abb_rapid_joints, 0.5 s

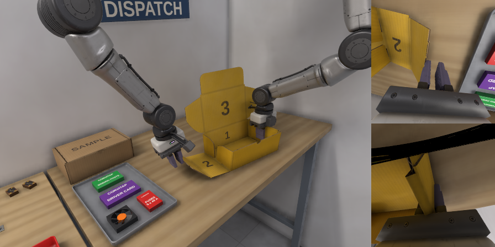R joints -13 17 -49 84 1 -63 13, 156 -108 884, 0 0 -100, 62 -79 0, 9. L joints -54 23 -27 93 -13 -24 82, -91 207 918, 14 -18 -97, -60 77 -23, 14. Torso joints 734. Base. Camera -725 72 1321, 91 14 -39, 12 -99 -6
T_ROB_R: MoveAbsJ [-12.8,16.8,-48.9,84.3,1.1,-63.3,12.6], vmax, fine, tool0;
T_ROB_R: g_MoveTo 8.8;
T_ROB_L: MoveAbsJ [-54.1,23.4,-27.1,92.8,-12.5,-23.8,82.1], vmax, fine, tool0;
T_ROB_L: g_MoveTo 13.7;
Set_torso [734.2];
Set_base [0.0,0.0,0.0];

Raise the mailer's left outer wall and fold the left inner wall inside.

T_ROB_R: MoveAbsJ [-12.6,16.2,-49.0,82.5,1.0,-62.1,12.7], vmax, fine, tool0;
T_ROB_R: g_MoveTo 7.2;
T_ROB_L: MoveAbsJ [-56.0,23.3,-27.7,101.2,-14.4,-34.9,82.6], vmax, fine, tool0;
T_ROB_L: g_MoveTo 14.0;
Set_torso [733.2];
Set_base [-0.2,0.1,0.0];
